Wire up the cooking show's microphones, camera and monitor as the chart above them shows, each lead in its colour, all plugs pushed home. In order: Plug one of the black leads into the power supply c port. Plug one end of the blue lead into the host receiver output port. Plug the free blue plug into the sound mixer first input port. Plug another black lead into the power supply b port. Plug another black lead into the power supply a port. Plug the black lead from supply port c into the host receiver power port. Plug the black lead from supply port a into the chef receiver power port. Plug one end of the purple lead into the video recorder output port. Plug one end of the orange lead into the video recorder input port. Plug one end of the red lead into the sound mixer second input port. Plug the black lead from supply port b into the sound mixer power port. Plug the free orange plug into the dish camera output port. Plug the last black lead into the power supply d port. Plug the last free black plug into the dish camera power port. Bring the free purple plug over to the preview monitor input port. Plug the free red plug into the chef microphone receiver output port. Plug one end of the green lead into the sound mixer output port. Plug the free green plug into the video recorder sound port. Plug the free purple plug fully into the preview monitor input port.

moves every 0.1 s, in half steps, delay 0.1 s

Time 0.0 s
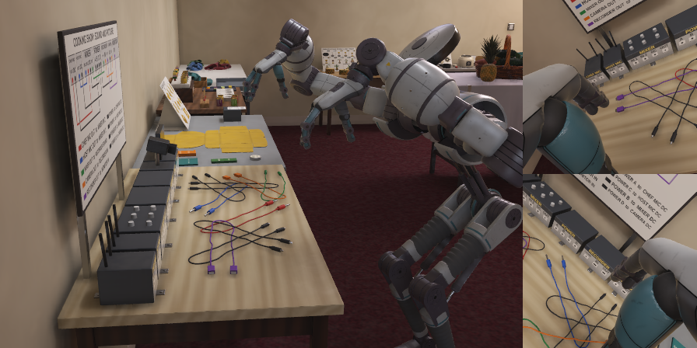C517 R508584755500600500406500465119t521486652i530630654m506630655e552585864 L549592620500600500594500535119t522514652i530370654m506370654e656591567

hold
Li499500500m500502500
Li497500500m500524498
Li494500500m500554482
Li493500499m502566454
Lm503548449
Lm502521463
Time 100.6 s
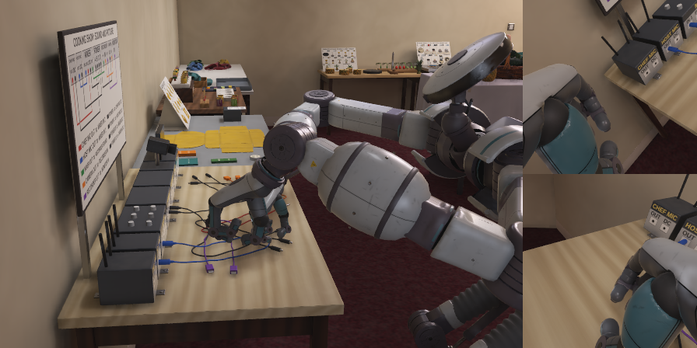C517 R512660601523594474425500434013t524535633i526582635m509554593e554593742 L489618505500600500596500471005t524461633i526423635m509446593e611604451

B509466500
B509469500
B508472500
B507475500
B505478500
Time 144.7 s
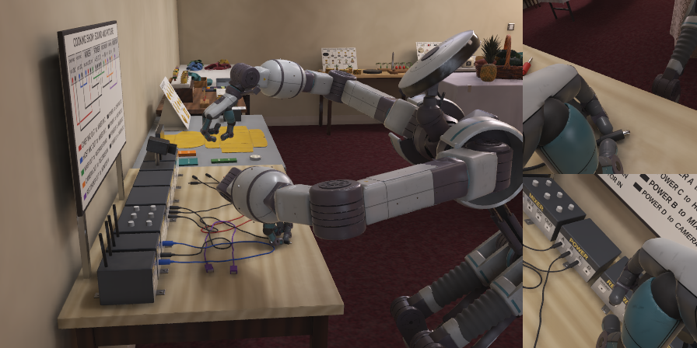C517 R464619720500600500411500455005t524540633i527577635m509554592e580582795 L519676630529594482449500414000t525458633i527430636m509445593e544609526

Lt502480490i504519488
Lm500500496
L500500500m500500496
L500492500t502481491m500500496
L500480500t503480491i504518489m500500496
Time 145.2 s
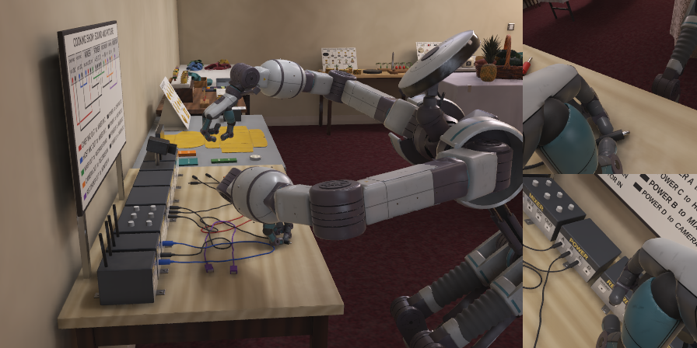C517 R464619720500600500411500455005t524540633i527577635m509554592e580582795 L519677630529594482449500414000t524457632i528432635m509446587e544609526

L500468500t502484492i503516491m500500496
L501460502t501488495i502512494m500500496
L500454500t501492496i502509495m500500496e498474501
L500460500m500500497e498476501
Lm500499498e500488500
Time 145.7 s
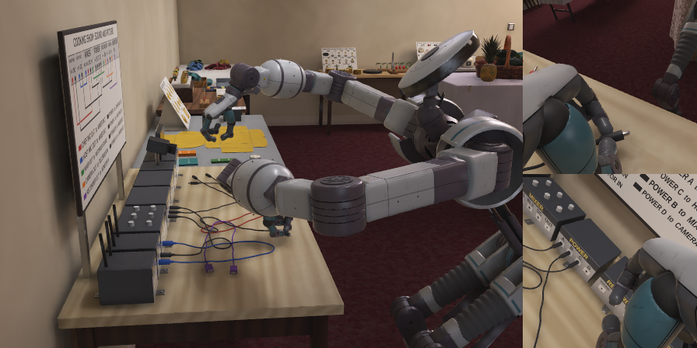C517 R464619720500600500411500455005t524540633i527577635m509554592e580582795 L519669630529594482448500414000t524456633i527432636m509446581e544605525

L500496500t502490495i502510494m500498499
Lt501491496i501509495
hold
hold
Lt502491496
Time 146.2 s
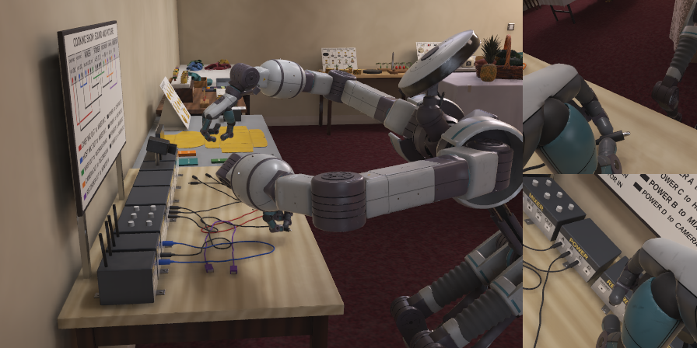C517 R464619720500600500411500455005t524540633i527577635m509554592e580582795 L519666630529594482449500414000t524457633i527432635m509444579e544603525

L492498499500494500500
L481496494500484500500
L470492492501474502500
L463490490501468502500e517492473
L459490491502462503500e517488473
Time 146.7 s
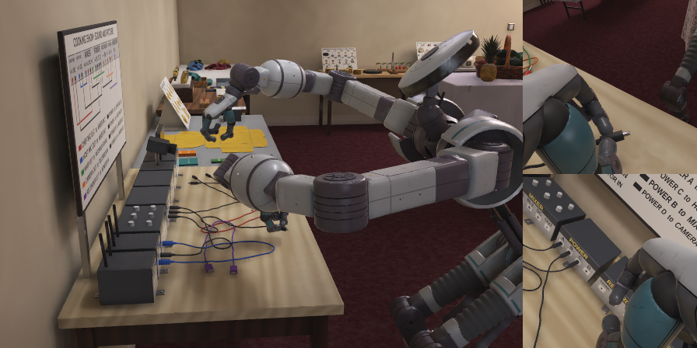C517 R464619720500600500411500455005t524540633i527577635m509554592e580582795 L516665629531594485457500410000t524457633i527432635m509444579e546603523

L457490489502460503500t502489495i502511494e523488466
L457488489502460503500i502510495
L457488489501460504500t502488494i502512493
L457488489501460504500t502486493i503513492
L457488489501460504500t502484492i503515491e522484472
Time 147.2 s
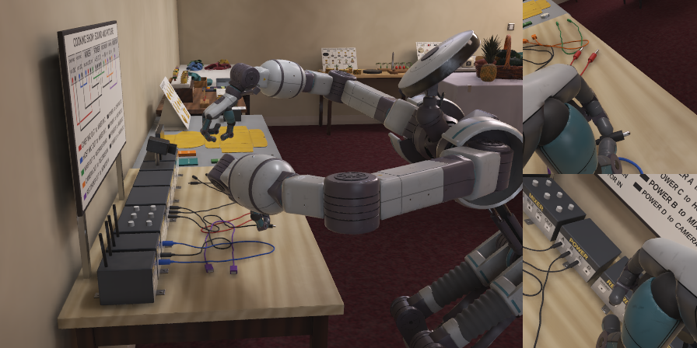C517 R464619720500600500411500455005t524540633i527577635m509554592e580582795 L505662627532595497491500400000t524457633i527432635m509444579e550601516

L457488489501460504500t503482491i504517490e520480476
L459488491501460504500t503480489i502519488e516480481
L459490491501462504500e519478479
L459490491501462504500
L459490491500460503500
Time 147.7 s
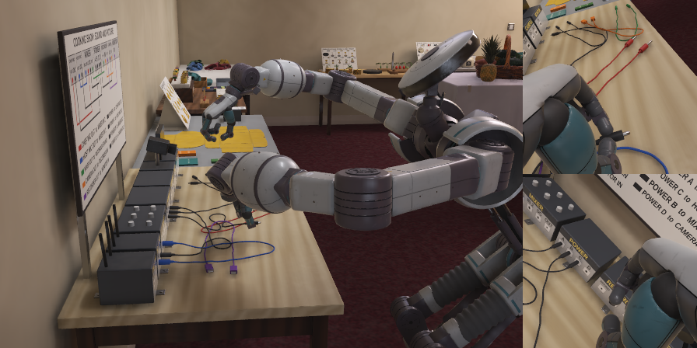C517 R464619720500600500411500455005t524540633i527577635m509554592e580582795 L494659625529596508526500403000t524456633i527432636m509444579e555596510

L459490491498460504500
L460488492498460504500
L460488492498460504500e511456495
L460488492498460504500
L460488492498460504500
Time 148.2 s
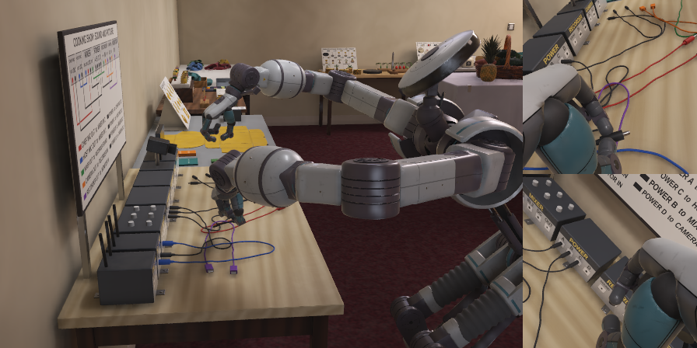C517 R464619720500600500411500455005t524540633i527577635m509554592e580582795 L483657623523596516558500418000t524456633i527432636m509444579e558589508

L460490492498460504500
L460488492498460504500e501446514
L460488492498462504500e500444517
L460488492497460502500e498440524
L460490492495460504500
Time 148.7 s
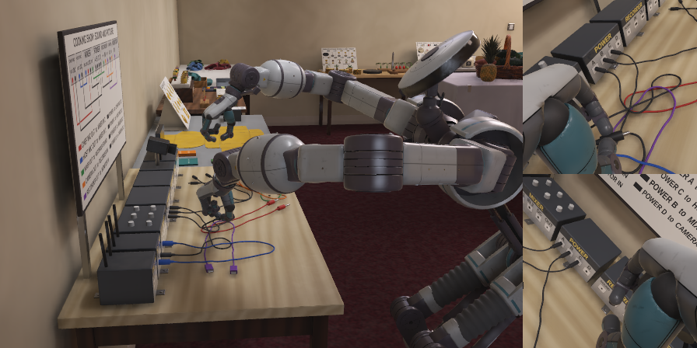C517 R464619720500600500411500455005t524540633i527577635m509554592e580582795 L471654621514597521583500443000t524456633i527432636m509444579e558577510

L460488492495460504500
L463490490497460502500e491482519
L467488485497460502500e494496509
L474492477498460501500e497492507
L480488472500460500500
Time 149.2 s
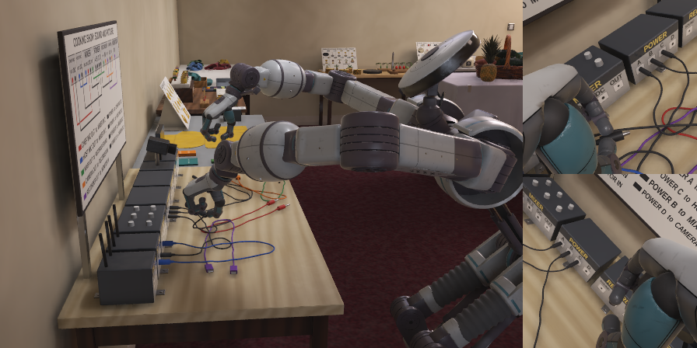C517 R464619720500600500411500455005t524540633i527577635m509554592e580582795 L461651619506597522597500476000t524456633i527432636m509444579e557569515

L491488467501460502500
L496490461501460502500
L498492457503460500500
L498494457503462500500e511506485
L501496457503462500500e509518481
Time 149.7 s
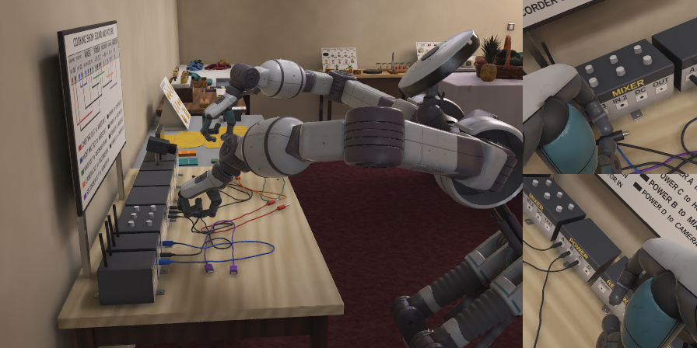C517 R464619720500600500411500455005t524540633i527577635m509554592e580582795 L458648610497597525599500512000t524456633i527432636m509444579e559566514

L501498457503460500500e509518481
L501500457501460502500e506504491
L499502458501460502500e502500499
L499500458502462503500e502500499
L501502460504462502500e502498499
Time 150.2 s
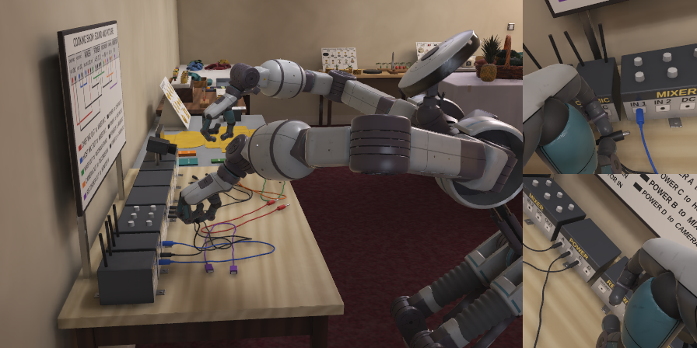C517 R464619720500600500411500455005t524540633i527577635m509554592e580582795 L457647599487596526589500545000t524456633i527432636m509444579e561569510

L502502459503460500500
L502502459501460502500
L499504458501460502500
L498502460501460502500e493496510
L499502458501460502500e493496510
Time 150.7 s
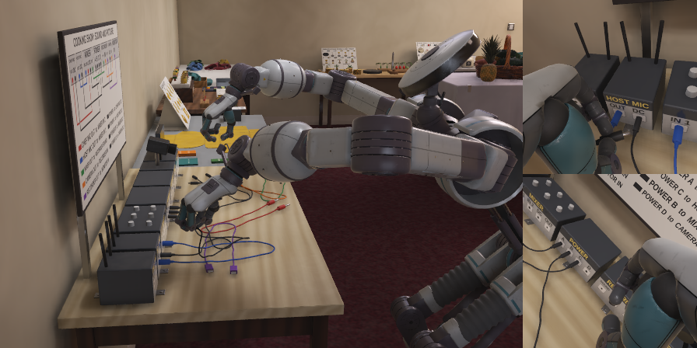C517 R464619720500600500411500455005t524540633i527577635m509554592e580582795 L457647588476594522568500573000t524456633i527432636m509444579e561569510

L501500460500462503500e493496510
L501504460500462503500e491496511
L501506460500460503500
L501512460500460503500
L499522461500460503500
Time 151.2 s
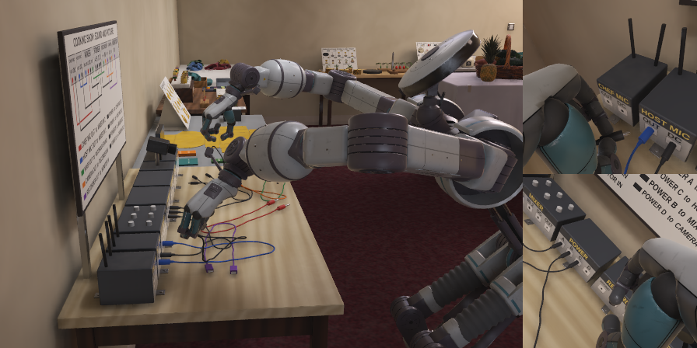C517 R464619720500600500411500455005t524540633i527577635m509554592e580582795 L456647576466593514539500592000t524456633i527432636m509444579e560568512

L499534461500460503500e480516517
L499544461500462503500e479520518
L500550466500464503500e479522518
L498548470500468503500
L500538476500476503500
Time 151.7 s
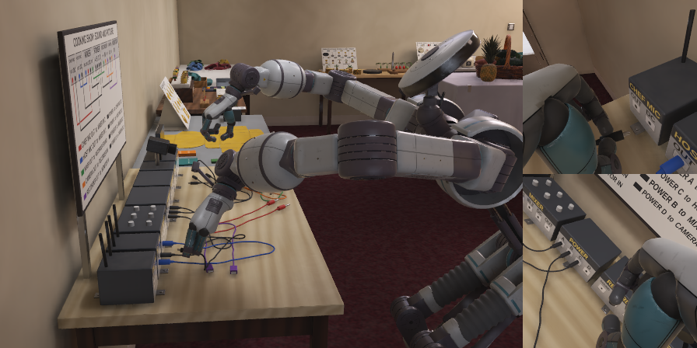C517 R464619720500600500411500455005t524540633i527577635m509554592e580582795 L456656566460592502505500600000t524456633i527432636m509444579e555573515

L500526483498484501500t504482490i504517489
L501512492498492501500t503484491i503515490
Lt503488494i503512493m500500498
Lt502491496i501509495
Li500509495m500500499
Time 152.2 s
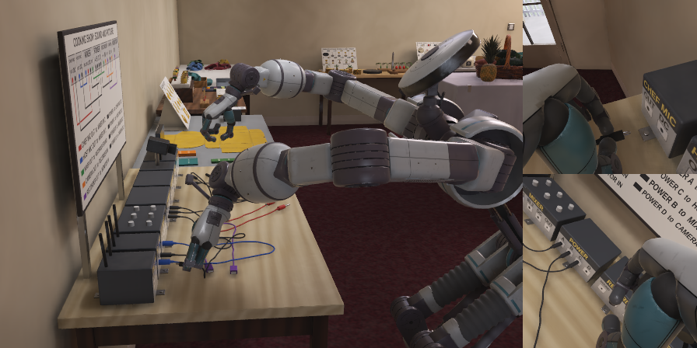C517 R464619720500600500411500455005t524540633i527577635m509554592e580582795 L456662562459591497492500600000t525457633i530432636m509444578e553577517

Lm500500501
hold
hold
L487506499501494494500
L474514499502490489500
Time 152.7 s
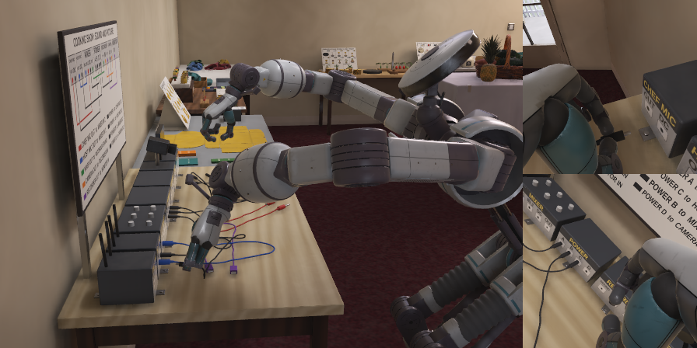C517 R464619720500600500411500455005t524540633i527577635m509554592e580582795 L456662562459591496492500600000t525457633i528432636m509444578e553577517

L466522497503488483500
L465522496503488483500t502490495i501510494
L465520496502490489500t502488494i501512493e471512541
L469516498501494494500t502486493i502514492
L482508499t502484492i503515490
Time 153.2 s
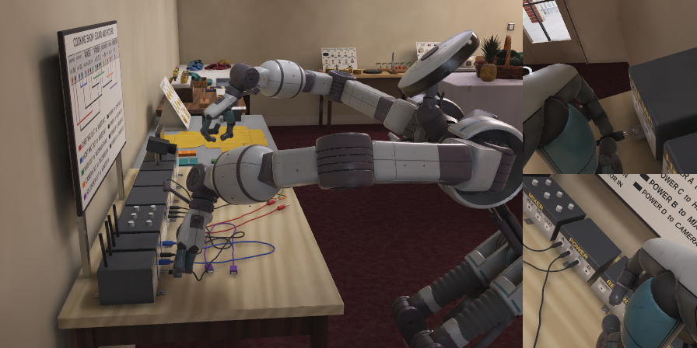C517 R464619720500600500411500455005t524540633i527577635m509554592e580582795 L448667561470595495483500598000t525457633i527432636m509444578e546581526

Lt503482491i504517489
L499500498500500500500t502485493i500514491
L502500499t502490495i501510494m500500499
L500500500t502491496i501509495
Li499509494
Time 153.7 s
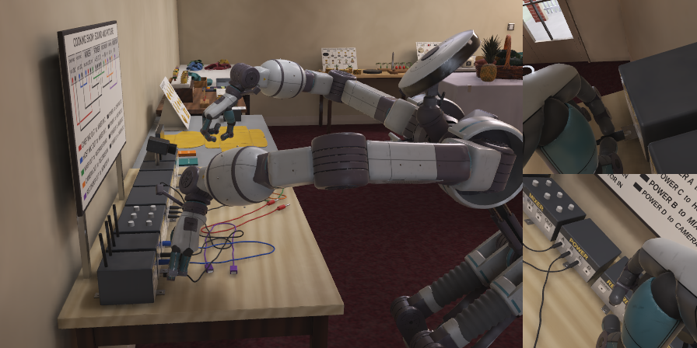C517 R464619720500600500411500455005t524540633i527577635m509554592e580582795 L446668561472596495482500598000t525457633i530432636m509444578e544582528

Lm500500501
hold
hold
L497500500500498497500
L492498503501498494500
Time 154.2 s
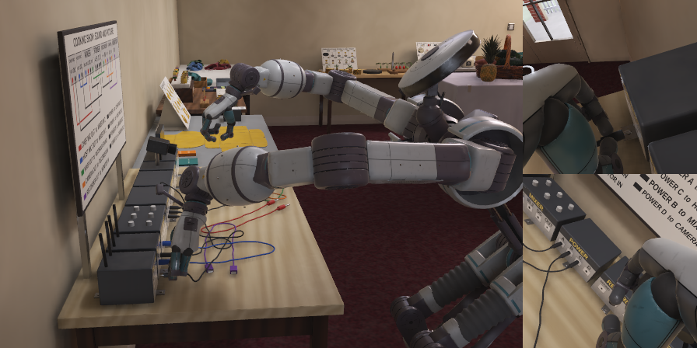C517 R464619720500600500411500455005t524540633i527577635m509554592e580582795 L446668561472596495482500598000t525457633i527432636m509444578e544582528

L490498503501498494500
L491498501
L493500497
L498502497
L499506496
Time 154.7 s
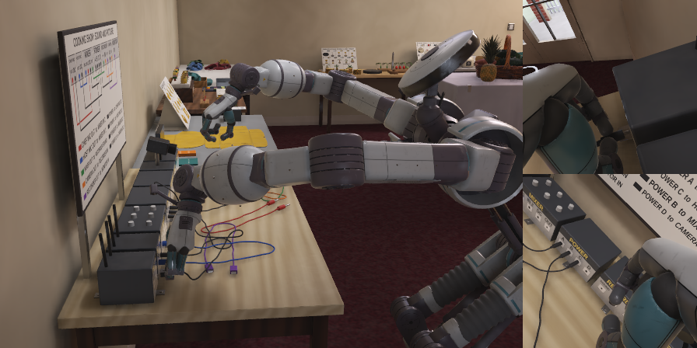C517 R464619720500600500411500455005t524540633i527577635m509554592e580582795 L444668561475597495480500598000t525457633i527432636m509444578e543583530

L500506497
L499504498
L497500500
L496498501
hold
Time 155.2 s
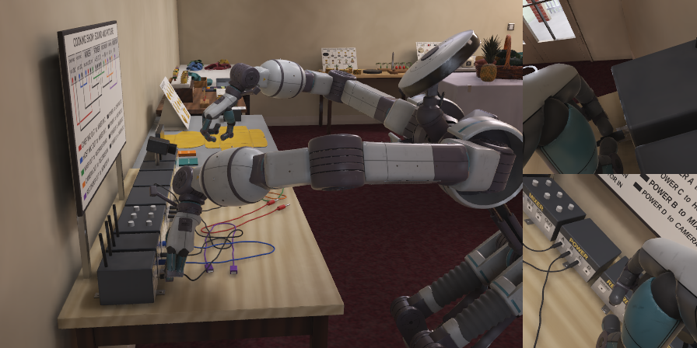C517 R464619720500600500411500455005t524540633i527577635m509554592e580582795 L444668561475597495480500598000t525457633i527432636m509444578e543584530

L496498501t501490495i502510494
L493500500t501488494i502512493
L492500499t502486493i503514491
L490500500t503484492i504516490
L490500500t503482490i504518488
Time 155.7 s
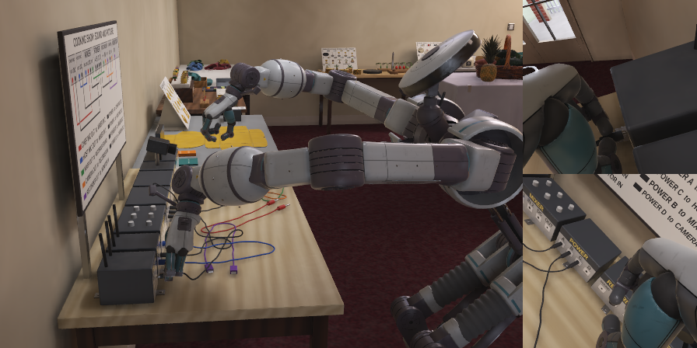C517 R465619720500600500411500455005t524540633i527577635m509554592e580582795 L443668561475597495480500598000t524456633i527432636m509444578e543584531

L490502500t504481490i504519487
L487502499
L487502499
L487502499
L486502501500502500500
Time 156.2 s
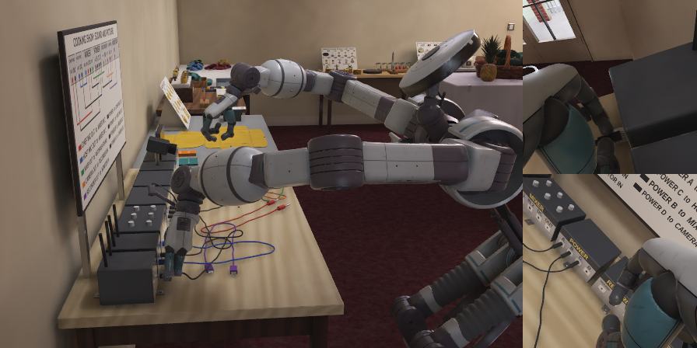C517 R465619720500600500411500455005t524540633i527577635m509554592e580582795 L443668560475597495480500598000t522456633i528431636m509444578e542584531

hold
L484502499
L484500499
L486500501
hold
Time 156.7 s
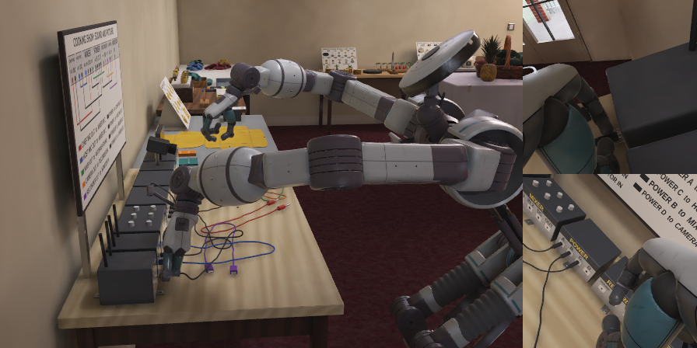C517 R465619720500600500411500455005t524540633i527577635m509554592e580582795 L442668560475597495481500598000t522456633i528431636m509444578e542585532

hold
hold
L498500501498508504500
L507500500499516508500
L507500500
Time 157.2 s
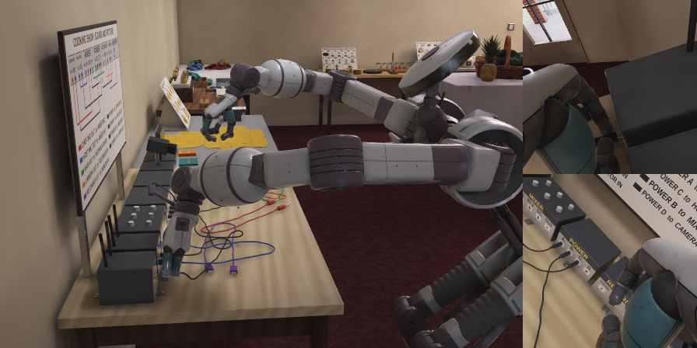C517 R464619720500600500411500455005t524540633i527577635m509554592e580582795 L442668561473596495484501599000t523456633i528431636m509444578e542584531

L504500499501506502500
Lt503484492i503516490
Lt502488494i502513492m500500498
Lt502492496i502510494m500500499
hold
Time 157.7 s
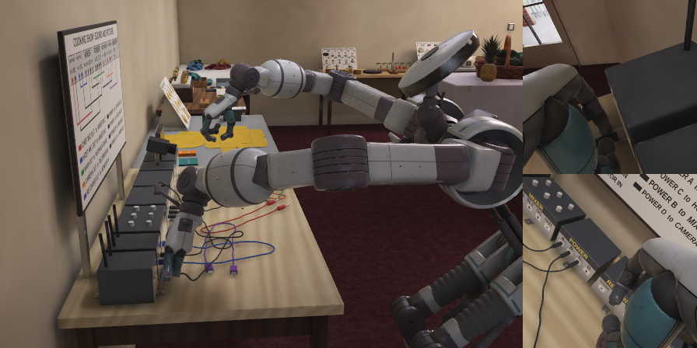C517 R464619720500600500411500455005t524540633i527577635m509554592e580582795 L442668561471596497488500599000t523456633i527431636m509444577e544583528

L500500497m500500501
hold
L500500497
hold
hold
hold
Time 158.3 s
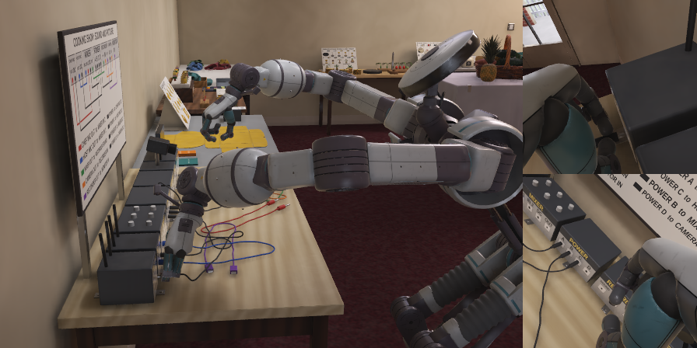C517 R464619720500600500411500455005t524540633i527577635m509554592e580582795 L442668560471596497488500599000t523456633i528431636m509444578e545583527

Re500500500 L513500501e502490499
L523500501499498498500
L521498502499494498500
L512500503499490496500
L506500505501490494500
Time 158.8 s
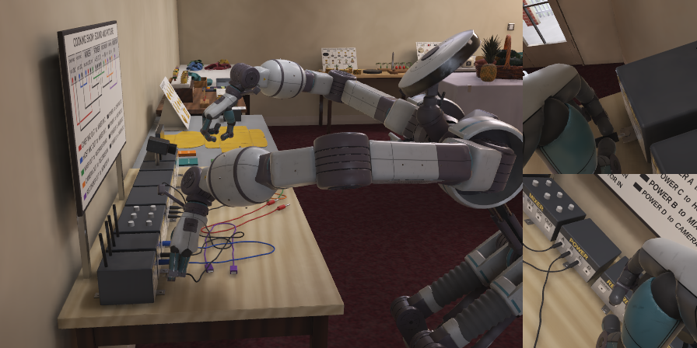C517 R465619720500600500411500455005t524540633i527577635m509554592e580582795 L446668560471596496486500599000t523456633i528431636m509444578e546582526

L504500505501492494500
hold
hold
L500500500500498500500
hold
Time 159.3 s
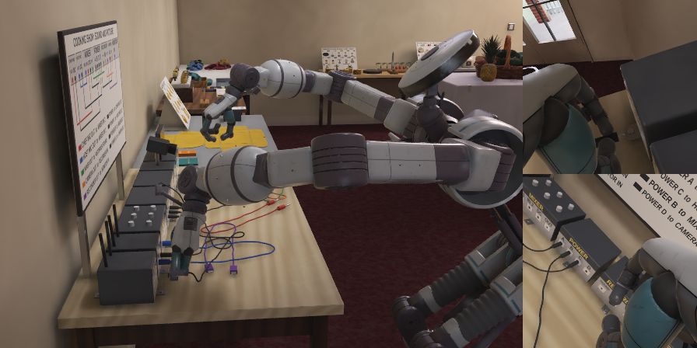C517 R464619720500600500411500455005t524540633i527577635m509554592e580582795 L447668561475597495481500598000t523456633i528431636m509444578e544583528

hold
L500500500
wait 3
L501500502
hold
hold
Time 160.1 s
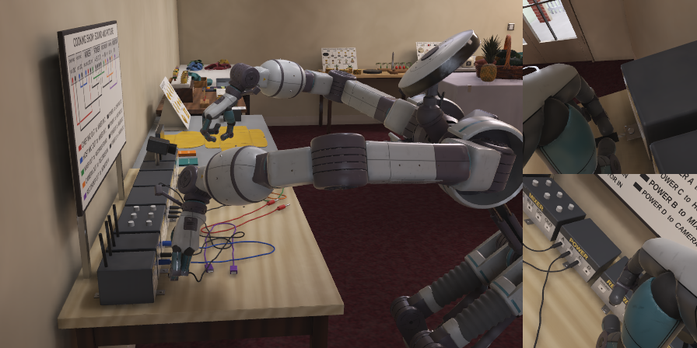C517 R464619720500600500411500455005t524540633i527577635m509554592e580582795 L447668561475597494480500598000t523456633i528431636m509444578e544583529

hold
L482498499499506506500
L469496498498510511500
L472496498499508508500
L484498499t501489494i502511493
L494500499t501490495i502511494
